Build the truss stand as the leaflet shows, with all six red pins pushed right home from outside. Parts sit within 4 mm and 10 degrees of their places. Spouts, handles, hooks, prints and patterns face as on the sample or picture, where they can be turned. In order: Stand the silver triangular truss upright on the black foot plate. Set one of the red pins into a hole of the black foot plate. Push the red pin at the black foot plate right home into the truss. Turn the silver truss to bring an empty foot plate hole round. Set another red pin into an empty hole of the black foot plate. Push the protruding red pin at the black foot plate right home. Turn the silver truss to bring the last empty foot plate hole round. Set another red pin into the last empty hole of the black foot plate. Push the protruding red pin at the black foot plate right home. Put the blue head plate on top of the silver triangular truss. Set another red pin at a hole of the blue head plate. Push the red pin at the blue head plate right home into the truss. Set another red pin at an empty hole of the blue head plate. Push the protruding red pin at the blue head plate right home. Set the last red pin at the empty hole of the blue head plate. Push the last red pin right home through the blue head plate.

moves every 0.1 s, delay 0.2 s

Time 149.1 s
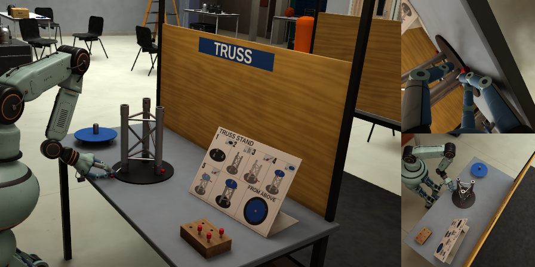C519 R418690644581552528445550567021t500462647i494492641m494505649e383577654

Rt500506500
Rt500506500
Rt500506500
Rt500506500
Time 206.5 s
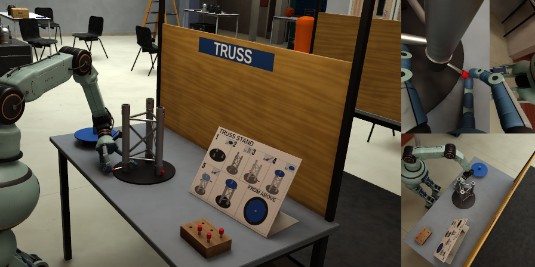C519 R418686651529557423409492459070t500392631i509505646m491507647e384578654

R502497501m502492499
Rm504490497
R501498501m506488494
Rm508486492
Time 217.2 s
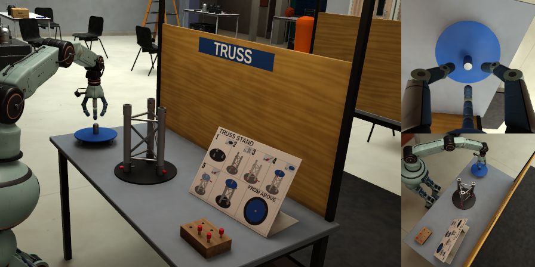C519 R383658740500600500477500597056t500464646i531518646m469518647e367571658

hold
R500504500t500504500i496498500m505497500
R500509500
R501515500t500504500i496498500
R501519500t500504500i496498500m505497499
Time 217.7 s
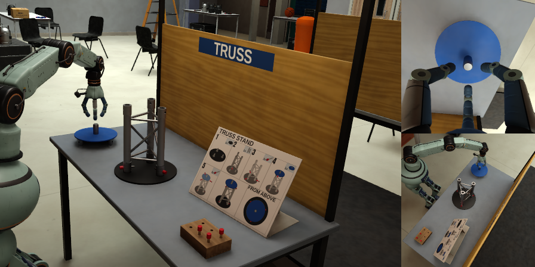C519 R383660740500600500477500597050t500466646i529517646m472516647e367572658

R501520500t500504500i496498500m505497500
R501518500t500504500i496497500m505497500
R501515500t500504500i496497500m504498500
R500514500t500504500i496497500m505497500
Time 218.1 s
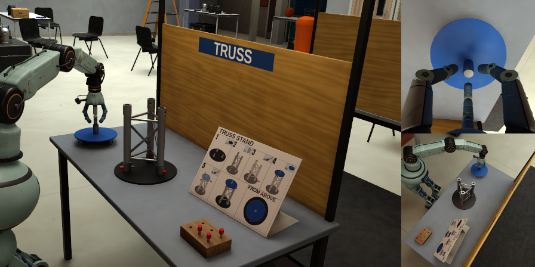C519 R384667740500600500477500597041t500470646i525515646m476514647e368576659

R500510500t500504500i496498500m505497500
R500507500t500504500i496498500
Rt500504500i496498500m505497500
Rt500504500i496498500m501500500
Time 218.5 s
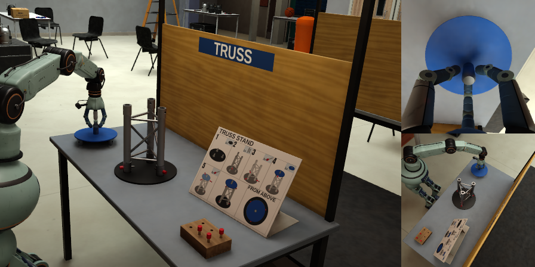C519 R384672740500600500477500597031t500475646i521512646m481511647e368580660

Rt500504500i496498500
Rt500504500i500499500m500500499
Rt500504500i500500499
Rt500504500
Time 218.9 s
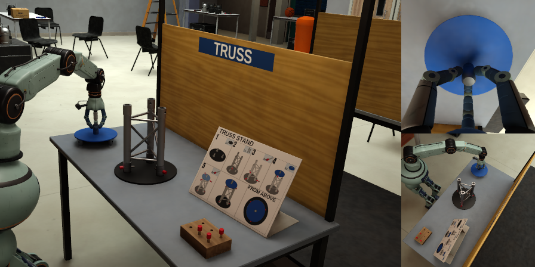C519 R384673740500600500477500597024t500481646i518510647m482511647e368580660

Rt500505498i491495496m509495496
Rt500517491i475486486m524486486
Rt500527482i464479472m536479472
Rt500528482i465479472m536479471
Rt500522487i471484480m530483479
Rt500520488i473485482m528484481
hold
R500496500
R500491500
R500481500t500522486i471484479m530483478
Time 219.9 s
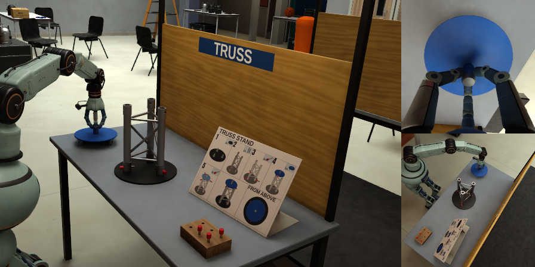C519 R384673740500600500477500597020t500484646i516509646m483509646e368580660

R500472501500500500500t500525484i467482475m534481474
R500466500t500528482i465480471m536480470
R500462500t500529481i463479469m538479468
R500463500
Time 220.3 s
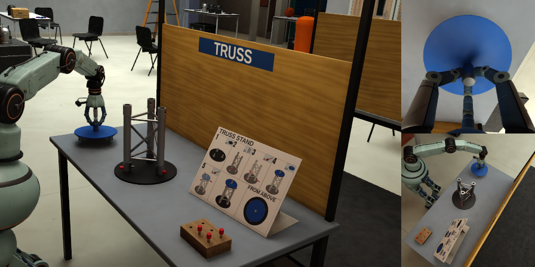C519 R384668740500600500477500597019t500484645i516509646m483510646e368577659

R500469499
R500478499
R500485500
R500490500
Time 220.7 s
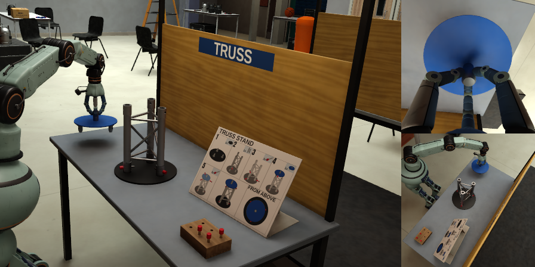C519 R384654740500600500477500597019t500484645i515509646m484510646e368570657

hold
hold
hold
hold
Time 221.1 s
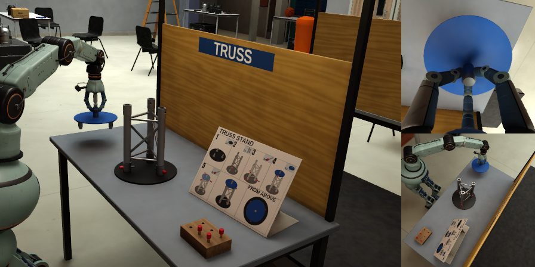C519 R384652741500600500477500597019t500484645i515509646m484510646e367569657

R504489497
R510481494500502500500
R518470488500503500500
R525461484500504500500
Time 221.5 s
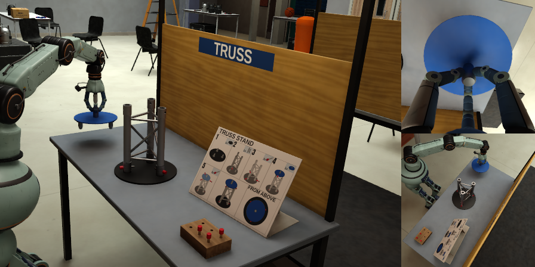C519 R385650740500600500477500597019t500484645i516509646m484510646e368567656

R531453480500506500500
R534447476500507500500
R536445474499507500500
R535447473499506500500
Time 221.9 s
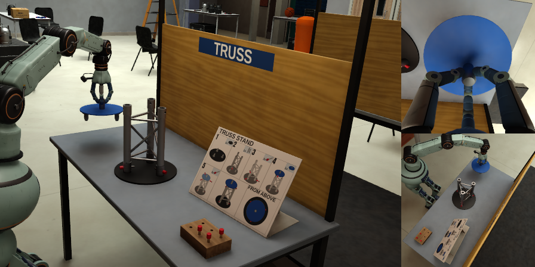C519 R397634733500600500485500599019t500484645i516509646m484510646e374554649

R535447472500506500500t500529480i463481469
R534449470500506500500
R537450468500507500500
R538454467500507499500
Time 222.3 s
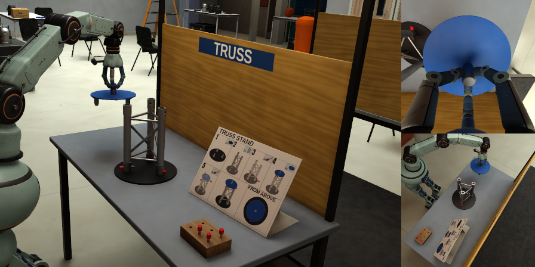C519 R412612721499600500494500600019t500484645i515509646m484510646e380543639

R536463470501506499500
R532473474501505500500
R524483480500503500500
R517490487500502500500
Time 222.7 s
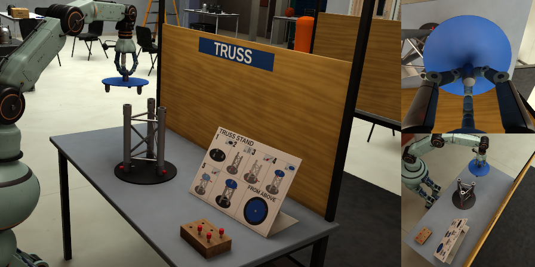C519 R426597709500600501503499600019t500484645i515509646m483510646e384538632

R508495493
hold
hold
hold
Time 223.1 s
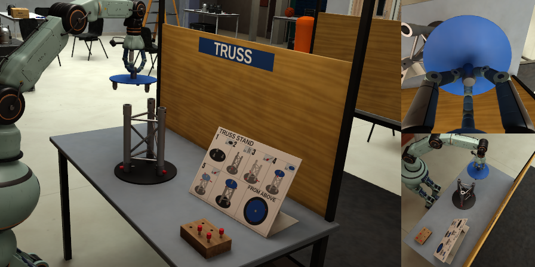C519 R434594703499600501506499600019t500484645i515509646m483510646e387536629

hold
hold
hold
hold
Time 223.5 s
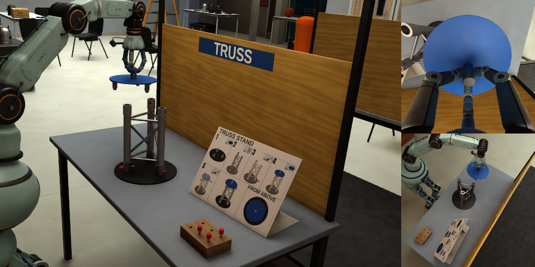C519 R434594703500600501506499600019t500484645i515509646m483510646e387536629

hold
hold
R499495498
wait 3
R502495495
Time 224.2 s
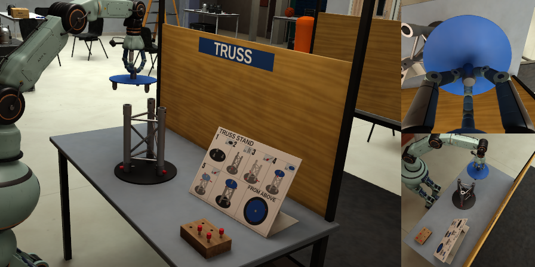C519 R434593702500600501506499600019t500484645i515509646m483510646e387536629

R505495489501500500500
R509495481
R512495473501501500500
R516494467t500528482m538479467
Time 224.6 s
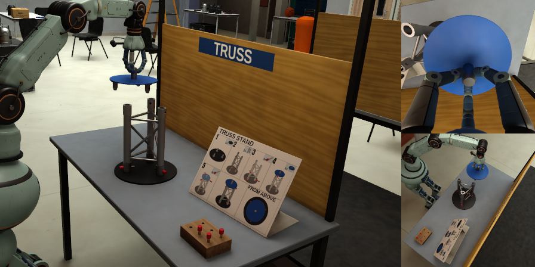C519 R435593700500600502506498600019t500484645i515509646m484510646e387533625

R518494462
R519494459501501500500
R519494460
R518495462
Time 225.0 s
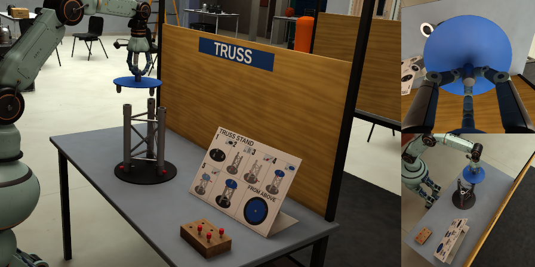C519 R441593687499600503507497600019t500484645i515509646m484510646e387527618

R516496465500501499500
R513498472
R510499478
R506502488500500500500
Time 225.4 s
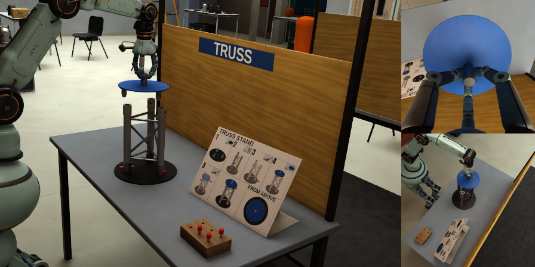C519 R450593669500600504509496600019t500484645i515509646m484510646e386521607

R502504494
R500505498
R500505500
R499504500
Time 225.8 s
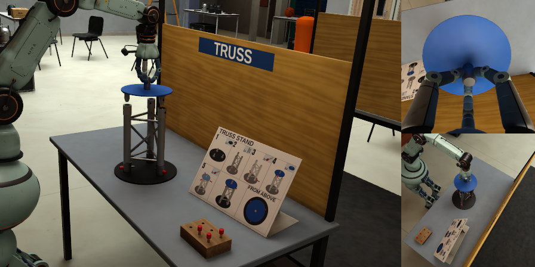C519 R452596664500600504509496600019t500484645i515509646m484510646e387520605

R499503500
R499502499
R499502499
R500500499
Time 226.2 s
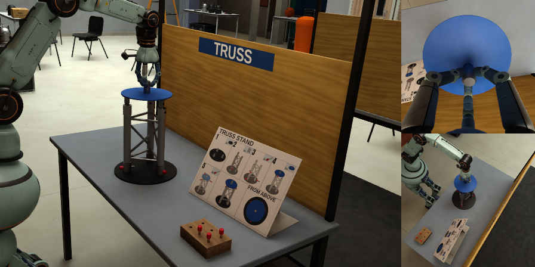C519 R452600664500600504509496600019t500484645i515509646m484510646e387521606

R500498500
R499497500
hold
hold
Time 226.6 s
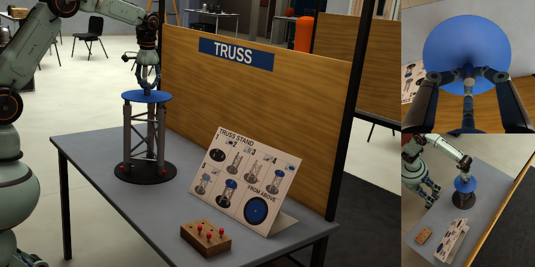C519 R453601664500600504509496600019t500484645i515509646m484510646e387521606

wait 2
R499497499
R499499499i462481469
R500503500
R500505500
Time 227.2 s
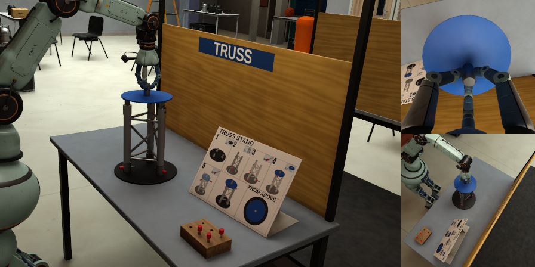C519 R452602664500600504509496600019t500484645i515509646m484510646e387521606

R499506499
R499506499
R499504500
R499501500
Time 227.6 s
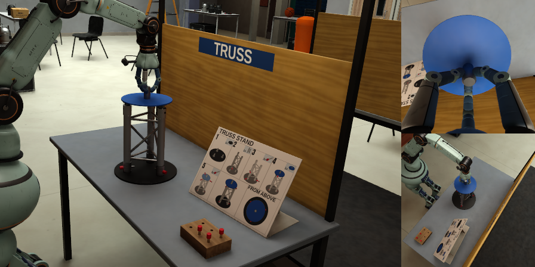C519 R452605664500600504509496600019t500484645i515509646m484510646e388521607

hold
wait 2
R499500500t500515492i478490487m523488486
R499499500t500501500i499500500m501500500
R499498500t500498500i502501500m498501500
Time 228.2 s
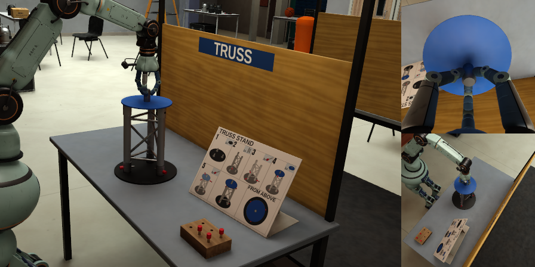C519 R452607664500600504509496600019t500484645i515509646m484510646e388522607

Rt500496500i503502500m497502500
Rt500490499i509505499m492505499
Rt500481500i515508500m486509499
Rt500485501i512507501m489506500
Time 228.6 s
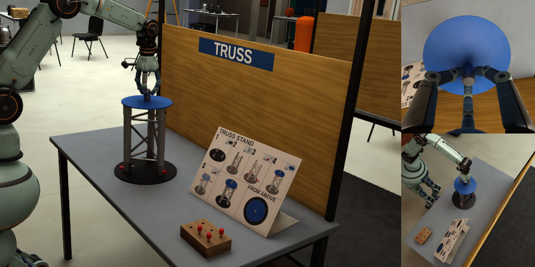C519 R452607664500600504509496600026t500480646i518511646m480512647e388522607

hold
R500497500
R500493500
R500487500
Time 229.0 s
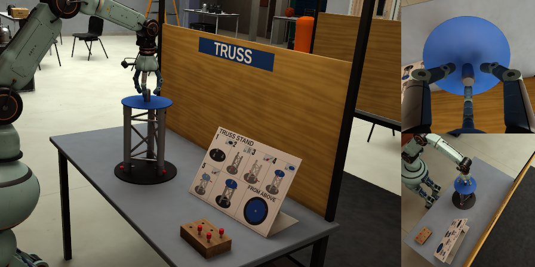C519 R452607664500600504509496600055t500464646i530518647m469518646e388522607

R500483500
R500481499
R500481499
R500485500
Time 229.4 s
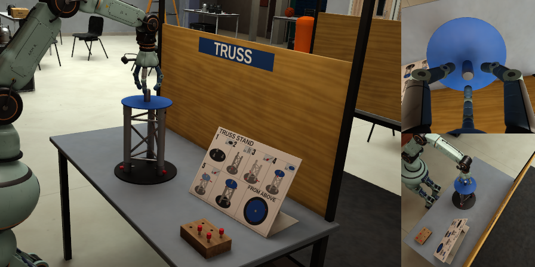C519 R452601664500600504509496600056t500464647i531518647m468518646e387521606

R500490500
hold
R500498500
hold
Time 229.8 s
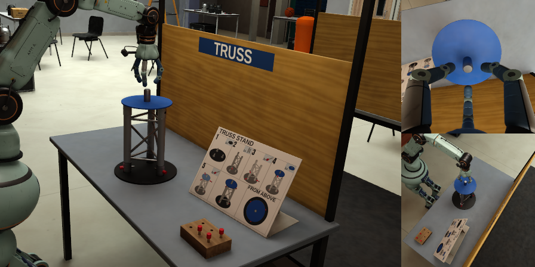C519 R452595664500600504509496600056t500464647i531518647m468518646e386520605

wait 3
R500500501
R501501501
hold
R500500500
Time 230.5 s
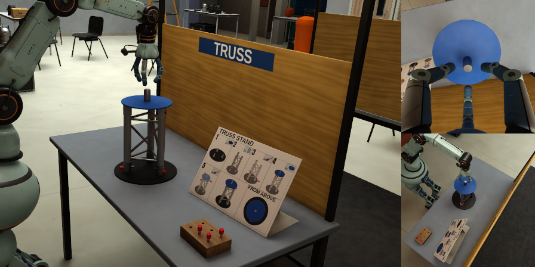C519 R452595664500600504509496600056t500464647i531518647m468518646e386520605

hold
hold
Rt500477500i490494501m510495502
Rt500472500i492495503m509495503
Rt500476499i491495502m509495502
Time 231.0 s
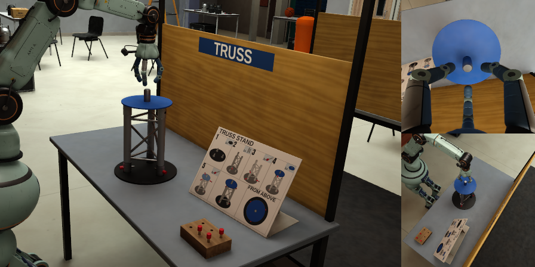C519 R452595664500600504509496600056t500463647i531518647m469518647e387520606

Rt500485500i490494501m510494501
Rt500490500i488493499m512493499
Rt500492500i487492497m512493498
Rt500496500i489494497m511493497
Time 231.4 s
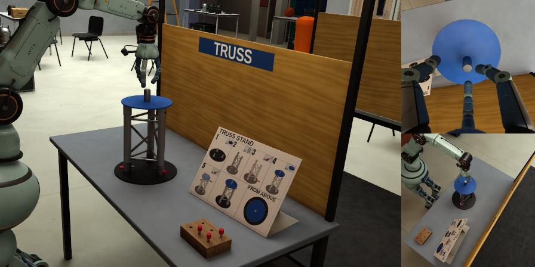C519 R452595664500600504509496600059t500434647i519511650m480512649e387520606

hold
Ri497498499
hold
Rm501500500
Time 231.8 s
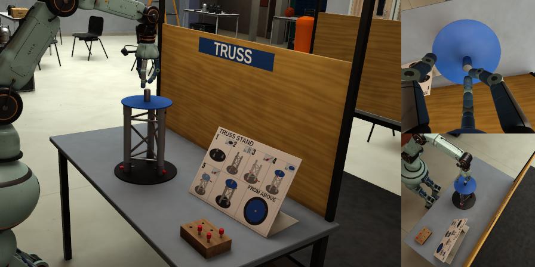C519 R452595664500600504509496600043t500428647i508504647m492504647e387520606

hold
R501500499
R502500494498497500500
R505500486496493501500
R509503474493488502500
R513508463489483503500
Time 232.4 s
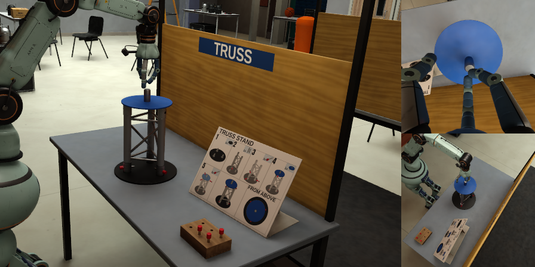C519 R453595661499600501504499600043t500428647i508504647m492504647e387521605

R516514454486478504500
R518519449483475505500
R520523448482475506500
R520527448482475507500
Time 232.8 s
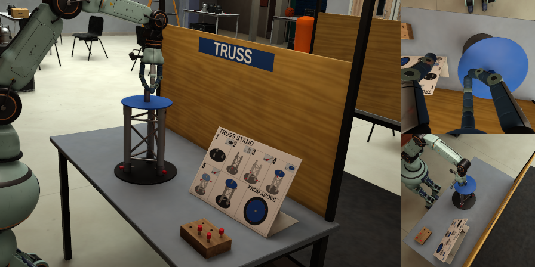C519 R460600641496598481472517595043t500428647i508504647m493504647e392523604

R521528447482474507500
R521528448483474507500
R521528449483475507500
R522529448482475508500
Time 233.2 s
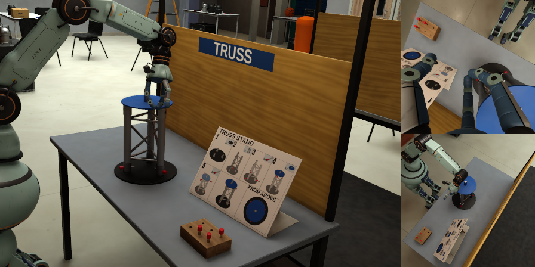C519 R467610621497591459441531574043t500428647i508504647m493504647e397526604

R522529449483475508500
R523530448483475509500
R522529450483476509500
R523530450483476509500
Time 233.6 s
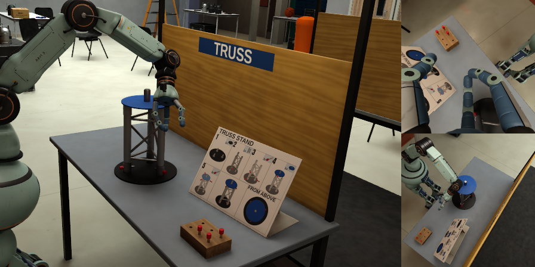C519 R476623597505578438415535538043t500428647i508504647m493504647e404531604

R523531450484476510500
R523533449485476511500
R522534452486478510500
R521536453486479509500
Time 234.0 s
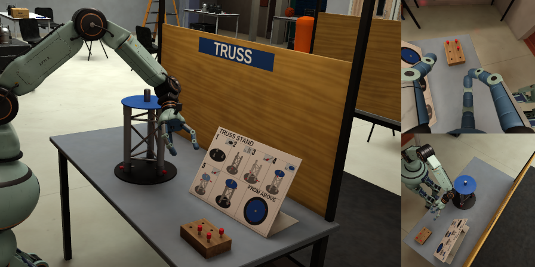C519 R488637572519562424403522493043t500428647i508504647m493504647e414539600

R520538456488482508500
R519539461491485507500
R516539467494489506500
R512537474496493503500
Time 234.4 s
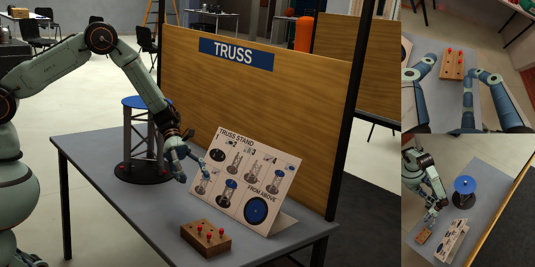C519 R496652552532552421406505465043t500428647i508504647m493504647e424550595

R509530482498496501500
R506524488
R504516493
R502510495
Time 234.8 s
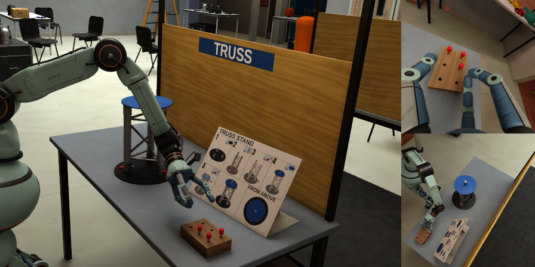C519 R500665544535550421409500459043t500428647i508504647m493504647e430559591

hold
hold
hold
hold
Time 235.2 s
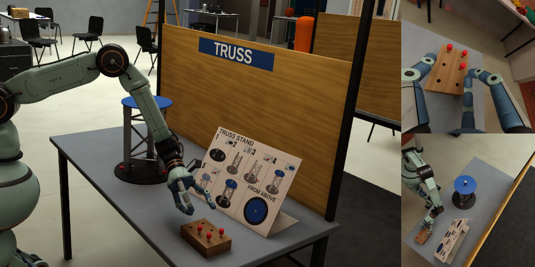C519 R501668542536550421409500459043t500428647i508504647m493504647e432563590

hold
R501502499t500515500i496498500m504498500
R502505497
R503508493t500513500
R504509491500499500500t500508500
R505511490t500506500
